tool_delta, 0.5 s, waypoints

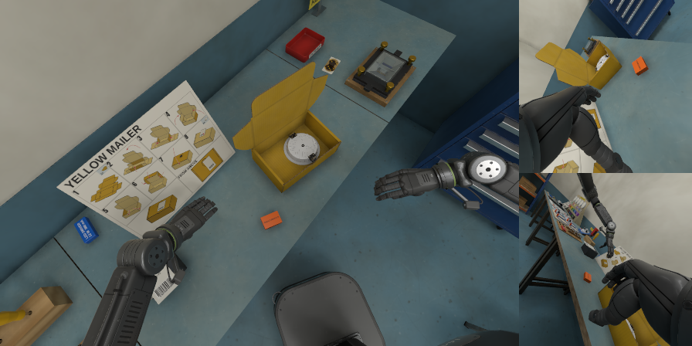R 325 634 188, -44 90 -6, -89 -44 -11, 50, tips 12 8 104, 18 70 105, 3 71 105, -10 70 103, -23 73 92. L -187 664 120, -13 98 16, -68 3 -73, 81, tips 13 25 95, 18 -103 95, 3 -104 97, -10 -104 93, -24 -101 75. Base. Camera 800, -3 93 38, 100 3 0

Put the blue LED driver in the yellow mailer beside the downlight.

R500501500500500500499t500500500r500500500 L499501500t500501500i500500500m500500500r500500500l500500500 B446644406
